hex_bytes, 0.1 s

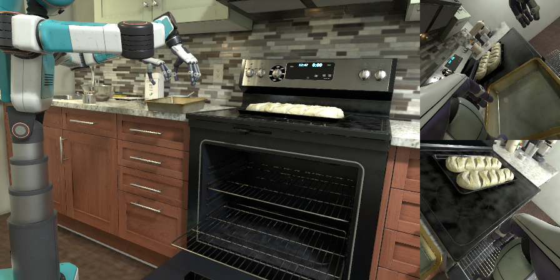R -101 -16 1222, -15 97 21, 97 18 -16, 57, tips 16 12 122, 21 84 123, 4 85 123, -12 86 120, -28 87 105. L -247 -11 1501, 26 97 4, -94 24 24, 57, tips 15 -12 122, 21 -84 123, 4 -85 123, -12 -85 120, -28 -87 105. Camera 752, 1 18 98, 100 -4 0

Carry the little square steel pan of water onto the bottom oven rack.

91181487082D83488B6C180F8697FE8007E68028007E67FE8008008008008008007FD84A81785E7FC8A96BC80F7977F280081980280081A7FE800800800800800800
